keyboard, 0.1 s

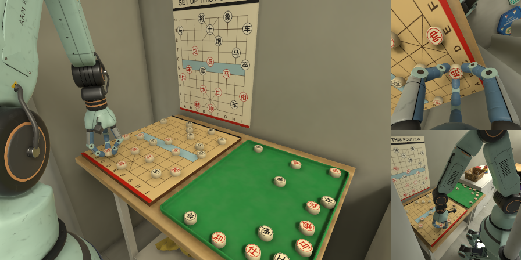R -304 363 634, 0 100 0, -98 0 19, 26, tips 0 -21 146, 18 10 147, -19 10 147. Base. Camera 413, -2 43 90, 100 4 0

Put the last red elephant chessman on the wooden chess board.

> a1 f6 x15
